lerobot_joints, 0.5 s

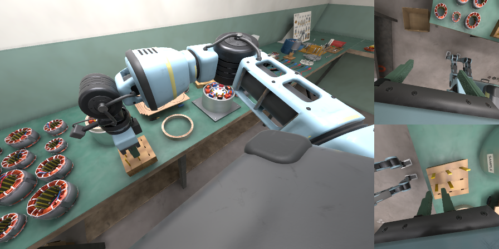R joints 129 19 -96 102 -82 85 -6, 462 -30 107, -1 0 -100, 100 -3 -1, 23. L joints 53 127 14 104 138 -114 21, 279 432 434, 0 0 -100, 0 -100 0, 110. Torso joints 363. Base. Head -36 48. Camera 193 -46 463, 54 -39 -74, -59 -81 0
{"right_j1.pos": 128.7, "right_j2.pos": 18.6, "right_j3.pos": -96.4, "right_j4.pos": 101.7, "right_j5.pos": -82.4, "right_j6.pos": 84.6, "right_j7.pos": -6.2, "right_grip.pos": 21, "left_j1.pos": 53.1, "left_j2.pos": 127.3, "left_j3.pos": 14.0, "left_j4.pos": 103.8, "left_j5.pos": 137.5, "left_j6.pos": -113.8, "left_j7.pos": 21.3, "left_grip.pos": 100, "t1.pos": 363.5, "forward.pos": 0.0, "left.pos": 0.0, "turn_left.pos": 0.0, "pan.pos": -36.0, "tilt.pos": 48.0}

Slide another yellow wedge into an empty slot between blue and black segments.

{"right_j1.pos": 127.5, "right_j2.pos": 18.4, "right_j3.pos": -97.4, "right_j4.pos": 102.1, "right_j5.pos": -84.2, "right_j6.pos": 83.7, "right_j7.pos": -5.6, "right_grip.pos": 6, "left_j1.pos": 53.1, "left_j2.pos": 127.4, "left_j3.pos": 14.0, "left_j4.pos": 103.8, "left_j5.pos": 137.5, "left_j6.pos": -113.8, "left_j7.pos": 21.3, "left_grip.pos": 100, "t1.pos": 363.5, "forward.pos": 0.0, "left.pos": -0.1, "turn_left.pos": 0.0, "pan.pos": -36.0, "tilt.pos": 48.0}
